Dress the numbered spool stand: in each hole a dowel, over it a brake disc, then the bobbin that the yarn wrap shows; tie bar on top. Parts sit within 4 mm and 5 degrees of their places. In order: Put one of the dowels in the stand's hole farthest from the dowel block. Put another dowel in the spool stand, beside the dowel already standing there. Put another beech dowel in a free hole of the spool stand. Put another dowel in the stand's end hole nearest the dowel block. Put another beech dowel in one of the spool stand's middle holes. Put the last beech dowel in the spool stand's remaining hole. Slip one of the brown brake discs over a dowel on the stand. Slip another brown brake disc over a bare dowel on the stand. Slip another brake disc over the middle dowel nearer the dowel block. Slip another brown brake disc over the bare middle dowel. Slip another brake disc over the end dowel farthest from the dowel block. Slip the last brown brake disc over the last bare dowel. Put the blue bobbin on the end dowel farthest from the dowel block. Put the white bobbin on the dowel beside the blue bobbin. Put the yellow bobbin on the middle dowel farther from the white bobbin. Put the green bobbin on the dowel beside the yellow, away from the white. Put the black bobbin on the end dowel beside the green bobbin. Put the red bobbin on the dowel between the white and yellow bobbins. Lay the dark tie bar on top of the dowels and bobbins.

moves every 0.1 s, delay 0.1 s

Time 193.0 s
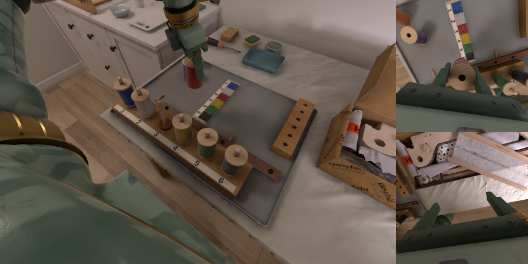C558 R645540245500600500579500439110e573483240 L499569343520598507533500406051e415522333 E536557

L483488472499519500500
L483487472499520501500
L483487472499520501500
L484488472499519500500
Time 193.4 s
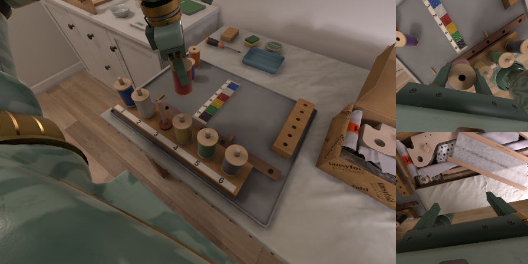C558 R645540245500600500579500439110e573483240 L491564331521598501504500400051e408523330 E536557

L486492476499517500500
L488495480499514500500
L492498486500510501500
L495500492500505501500
